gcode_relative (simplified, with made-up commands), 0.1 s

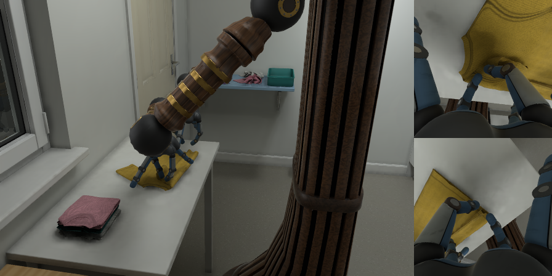R 461 -354 856, 1 -1 -100, -99 14 -1, 29, tips 0 -24 179, 143 0 160, 0 24 178, -140 0 163. L 486 -51 831, 0 0 -100, 81 -58 0, 12, tips 0 16 179, 146 0 158, 0 -16 179, -143 0 160. Base. Camera 85 1178 1521, 17 -91 -38, -98 -18 -1

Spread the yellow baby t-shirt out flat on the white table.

T1 G91 G1 X0.0 Y0.0 Z0.0 A0.0 B0.0 C0.0 S29.1
T2 G91 G1 X-0.2 Y0.0 Z-1.4 A0.0 B0.0 C0.0 S11.9
